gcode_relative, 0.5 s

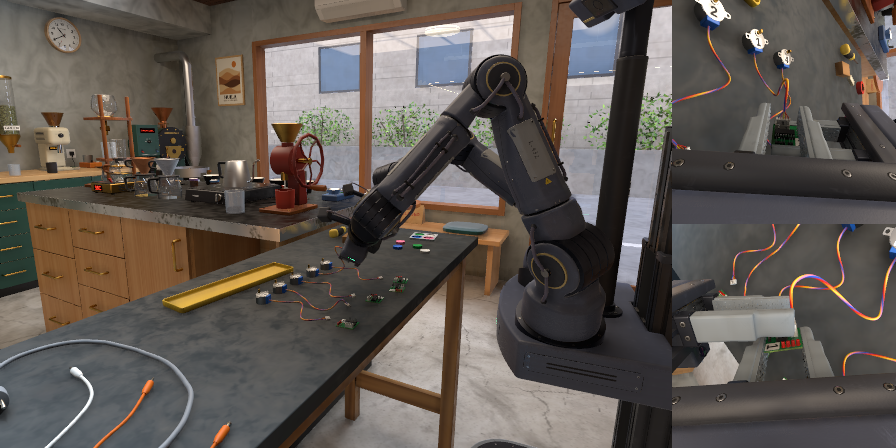R 479 169 78, 10 66 -74, 57 -65 -51, 31. L 502 182 89, 52 -67 -53, -10 -67 74, 27. Camera 148 1040 349, 40 -89 -21, -91 -41 0

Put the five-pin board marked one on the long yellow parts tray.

T1 G91 G1 X0.0 Y0.0 Z0.0 A0.0 B0.0 C0.0 S21.2
T2 G91 G1 X-1.4 Y4.0 Z6.0 A0.3 B12.6 C-14.1 S26.7
